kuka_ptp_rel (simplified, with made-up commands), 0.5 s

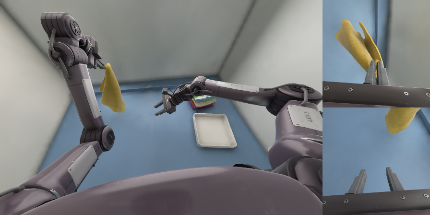R joints 75 50 -94 100 -38 14 50, 503 -43 156, 9 71 -69, 100 -4 9, 43. L joints 47 -6 3 98 -8 -116 -90, 635 199 392, 48 -5 -88, 87 -11 48, 3. Torso joints 787. Base. Camera 133 -10 688, 58 -9 -81, -16 -99 0

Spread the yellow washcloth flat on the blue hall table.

R: PTP_REL {A1 0.00, A2 -0.16, A3 -0.01, A4 -0.24, A5 -0.03, A6 0.08, A7 -0.01}
L: PTP_REL {A1 0.06, A2 0.02, A3 0.06, A4 -0.24, A5 0.00, A6 0.13, A7 -0.03}
L: GRIP(3.9)
SET_base({forward -0.2, left -0.5, turn_left -0.05})
